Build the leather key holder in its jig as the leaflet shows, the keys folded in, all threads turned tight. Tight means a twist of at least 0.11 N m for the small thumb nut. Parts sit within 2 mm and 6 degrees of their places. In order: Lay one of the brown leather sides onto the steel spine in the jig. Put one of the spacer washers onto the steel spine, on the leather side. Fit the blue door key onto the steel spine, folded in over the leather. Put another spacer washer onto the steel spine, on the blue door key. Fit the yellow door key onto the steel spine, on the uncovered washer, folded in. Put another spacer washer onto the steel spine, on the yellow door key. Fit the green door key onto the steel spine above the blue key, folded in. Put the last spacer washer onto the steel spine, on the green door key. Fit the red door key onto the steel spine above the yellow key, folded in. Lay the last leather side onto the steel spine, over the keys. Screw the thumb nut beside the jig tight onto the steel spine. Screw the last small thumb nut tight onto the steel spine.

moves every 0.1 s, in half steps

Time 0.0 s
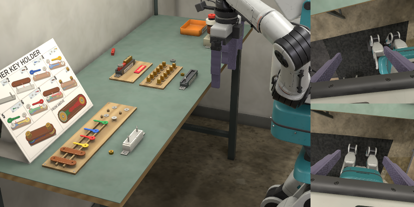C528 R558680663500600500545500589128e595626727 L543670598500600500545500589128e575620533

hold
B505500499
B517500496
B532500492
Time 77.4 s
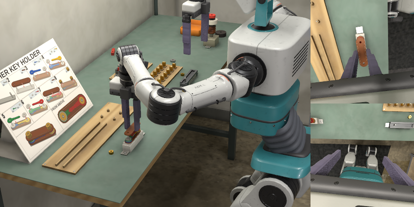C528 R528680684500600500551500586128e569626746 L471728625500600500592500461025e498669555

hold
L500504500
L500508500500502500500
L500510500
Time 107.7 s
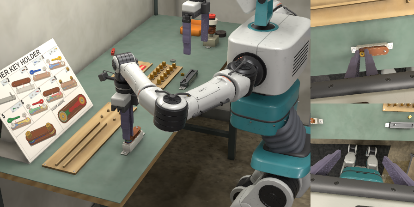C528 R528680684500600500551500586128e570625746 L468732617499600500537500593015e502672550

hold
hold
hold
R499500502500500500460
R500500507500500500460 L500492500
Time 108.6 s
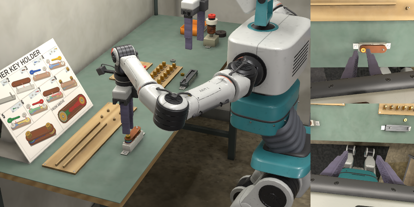C528 R527680693500600500549500587078e572628752 L468723616499600500522500597025e502670550

R488502604500494500460 L506424470500424497500
R489506607500494500470 L506432470500424497500
R489516607503494500500e535528548 L506446475500434500500
R488538608503494500500e535536548 L503468482500456500500
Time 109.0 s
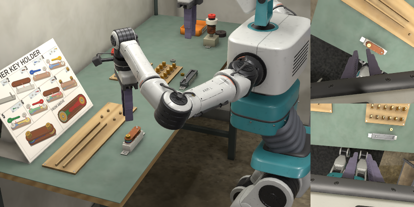C528 R525682717500600500545500589027e579635764 L469708610500600500469499595025e504669549

R486560607500494500500e533546550 L501488491498478499500
R486578607500494500500 L500498497498492499500
R488584608502494501500 L500500500500498500500
R490586605502494501500 L500500500
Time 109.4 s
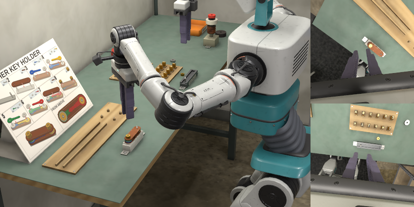C528 R522698741500600499541501591027e587647775 L469706608500600500459500591025e504668548

R489586600502494501500
R491586584
R494586561502498501500e514536515
R496586534502498501500
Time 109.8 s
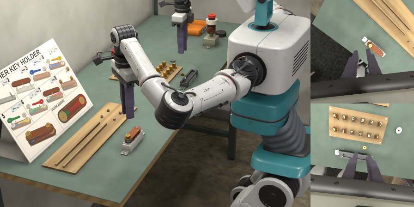C528 R520717759500600499538501593027e591657781 L469706608500600500459500591025e504669549

R498584513
R499580502
R500570500
R500546500
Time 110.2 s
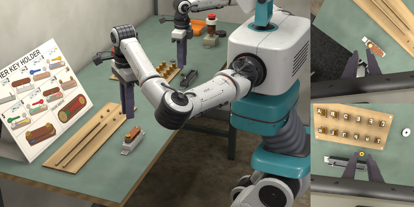C528 R520735761500600500537500593027e592665782 L469706608500600500459500591025e504669549

R500524500
R498510499
hold
hold
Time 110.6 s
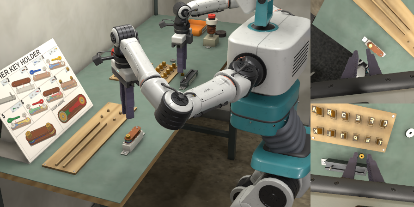C528 R519738761500600500537500593027e592666782 L469706608500600500459500591025e504669549

hold
R504500498
R505504496
R504512498
R503520500
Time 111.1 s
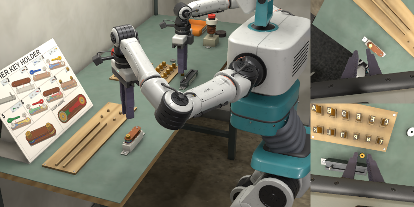C528 R520739760500600500537500593027e592667783 L469706608500600500459500591025e504669549

R501522498
R500520500
R500514500
R500508500
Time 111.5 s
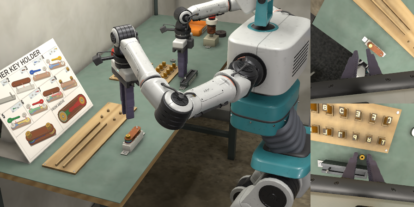C528 R520744760500600500537500593027e592669783 L469706608500600500459500591025e504669549

hold
R500502500500500500473
hold
hold
hold
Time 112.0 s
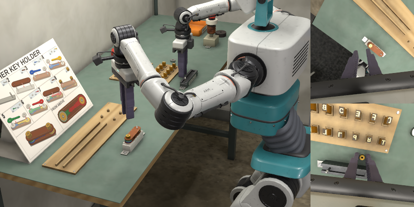C528 R520744760500600500537500593015e592669783 L469706608500600500459500591025e504669549

hold
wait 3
R500492500
R500478500
R498452499e500474497
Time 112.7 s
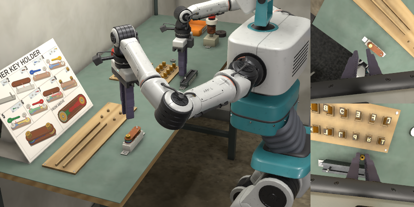C528 R520741760500600500537500593015e592668783 L469706608500600500459500591025e504669549

R496430495501498498500e495464494
R488418479501492498500e484462489
R475420458498484499500e465466480
R458430434498472499500e444464468
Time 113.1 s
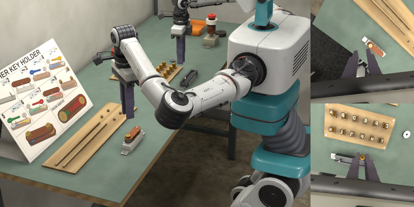C528 R518725756500600500531500595015e588660780 L469706608500600500459500591025e504669549

R444446412500462500500
R436470399502458501500
R436490399500460500500
R442500408499464502500
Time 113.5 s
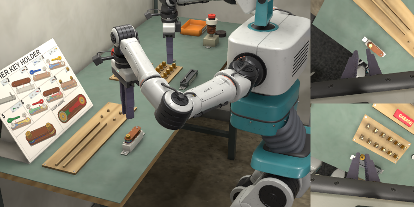C528 R505717735501600501502499600015e571656769 L469706608500600500459500591025e504669549

R450500424499468502500
R468500451499480502500
R486500475499490502500
R496502492
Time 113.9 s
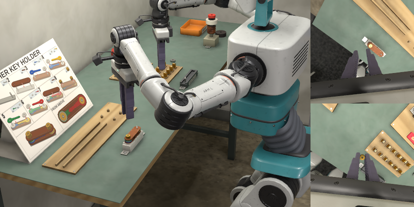C528 R497717723500600500485500599015e562656761 L469706608500600500459500591025e504669549

hold
R499500502
hold
B499500501
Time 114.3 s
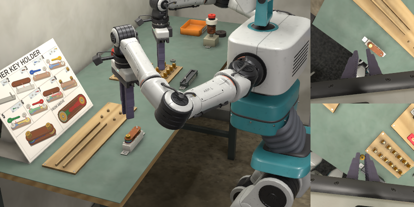C528 R497717723500600500485500599015e562656761 L469706608500600500459500591025e504669549

B499500507
B500500518
B501500532
R500500497 L500502497 B500500544
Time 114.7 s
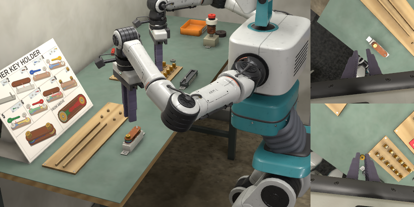C528 R493717717500600500480500598015e556656759 L472706602500600500454500589025e510669544

R500500497 B500500555
B500500563
R498500499 L501500498 B500500569
B500500572
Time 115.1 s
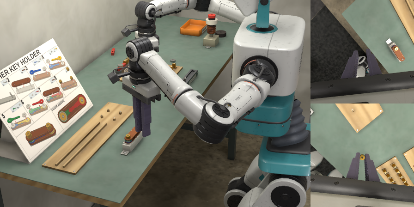C528 R483717696500600500462500592015e536656748 L484706579500600500438500579025e532669529

B500500573
B500500572
B500500569
B500500562
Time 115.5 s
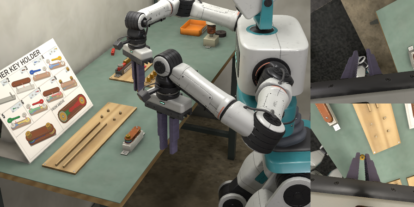C528 R476717670500600500442500582015e516656732 L503706555500600500423500563025e561669517

B500500553
B500500543
L499500502 B500500532
R500500503 B500500519
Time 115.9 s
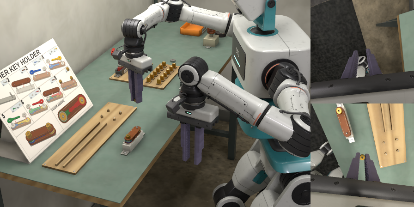C528 R474717653500600500431500573015e506656720 L517706543500600500415499552025e579669514

L499500502
L498498503
R499500502
L498500499
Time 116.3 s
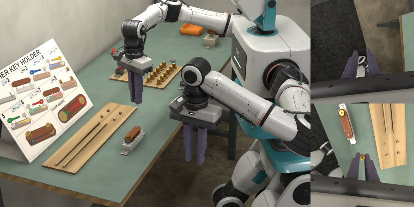C528 R474717652500600500431500572015e505656720 L518706543500600500414500551025e580669513

hold
hold
R500500490
R500500476
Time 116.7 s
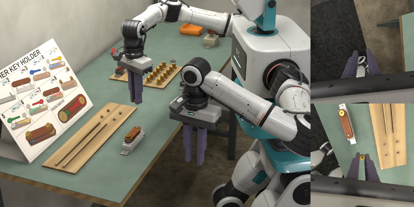C528 R474717651500600500431500572015e505656719 L518706542500600500414500551025e580669513

R502500448500498500500
R501500425500496500500
R501500425499496502500
R501502440499496502500
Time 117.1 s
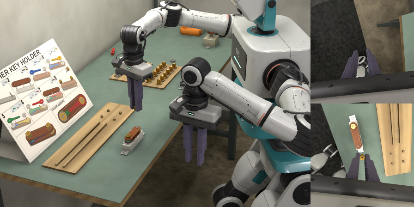C528 R475717637501600500429500571015e505656706 L518706542500600500414500551025e580669513

R500510466
R499520487
R498538499
R500548503
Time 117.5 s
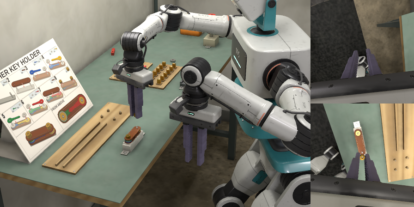C528 R474720633500600500428500570015e505659702 L518706542500600500414500551025e580669513

R502540501
R500524500
R500510500
hold
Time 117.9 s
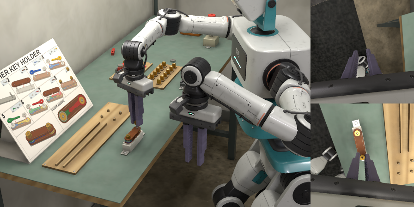C528 R475728633500600500428500570015e504662702 L518706542500600500414500551025e580669513

R500500500
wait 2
R500504500
R500508500
R500510500
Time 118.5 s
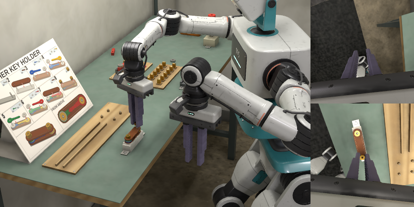C528 R475729633500600500428500570015e504663702 L518706542500600500414500551025e580669513

R500508500
R500508500
R500508500
R500508500
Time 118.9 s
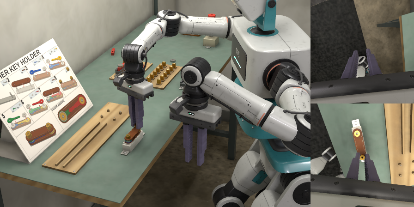C528 R475731633500600500428500570015e504663702 L518706542500600500414500551025e580669513

R500506500
R500504500
R500502500
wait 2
R500504500500546500500
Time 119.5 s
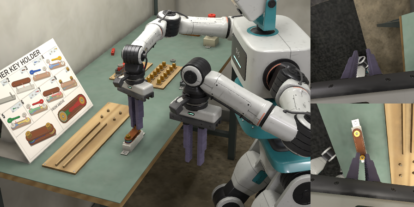C528 R475732633500600500428500570015e504664702 L518706542500600500414500551025e580669513

R500504500500592500500
R500504500500608500500
R500504500500610500500e503486500
R500502500500610500500
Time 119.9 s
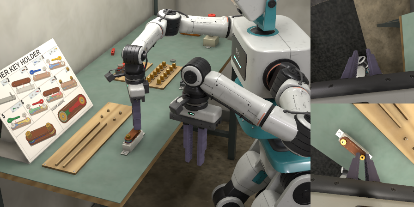C528 R475732633500600500495500600015e504662702 L518706542500600500414500551025e580669513

R499502502500610500500
R499502502500610500500
R499502502500610500500
R500502500500610500500
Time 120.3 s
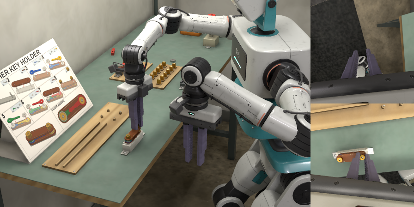C528 R475732633500600500571500570015e504660702 L518706542500600500414500551025e580669513

R500502500500610500500
R500502500500608500500
R500502500500608500500
R500502500500610500500e503484495
